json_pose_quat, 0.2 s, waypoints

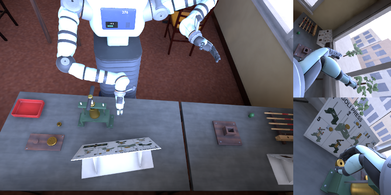R 459 -22 168, -1 0 -100, 97 -25 -1, 19, tips 13 24 104, 21 54 105, 5 56 105. L 457 363 617, 94 -28 17, -33 -88 35, 81, tips 13 10 103, 18 -89 104, 3 -89 105. Base. Camera 954 -74 1094, -52 21 -83, 18 98 13
{"right": {"position": [0.459, -0.022, 0.168], "rotation": [0.004, -0.791, -0.612, 0.003], "gripper": 0.019, "thumb": [0.013, 0.024, 0.104], "index": [0.021, 0.054, 0.105], "middle": [0.005, 0.056, 0.105]}, "left": {"position": [0.457, 0.363, 0.617], "rotation": [0.247, 0.643, 0.023, 0.725], "gripper": 0.081, "thumb": [0.013, 0.010, 0.103], "index": [0.018, -0.089, 0.104], "middle": [0.003, -0.089, 0.105]}, "base": [0.000, 0.000, 0.000]}

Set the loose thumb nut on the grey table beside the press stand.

{"right": {"position": [0.458, -0.020, 0.119], "rotation": [0.000, -0.833, -0.553, -0.001], "gripper": 0.004, "thumb": [0.014, 0.041, 0.099], "index": [0.019, 0.046, 0.102], "middle": [0.005, 0.048, 0.102]}}
